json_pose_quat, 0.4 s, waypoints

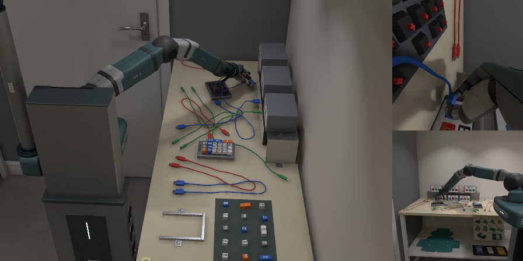R 655 -568 35, 6 -74 -67, 100 0 8, 7, tips 15 31 124, 15 61 125, 7 45 63. Base. Camera -1252 -421 1184, 80 4 -60, 5 -100 0
{"arm": {"position": [0.655, -0.568, 0.035], "rotation": [0.313, 0.657, 0.635, -0.258], "gripper": 0.007, "thumb": [0.015, 0.031, 0.124], "index": [0.015, 0.061, 0.125], "middle": [0.007, 0.045, 0.063]}, "base": [0.000, 0.000, 0.000]}

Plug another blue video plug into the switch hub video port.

{"arm": {"position": [0.654, -0.572, 0.036], "rotation": [0.309, 0.657, 0.636, -0.261], "gripper": 0.000, "thumb": [0.016, 0.040, 0.122], "index": [0.016, 0.052, 0.123]}, "base": [0.000, 0.000, 0.001]}
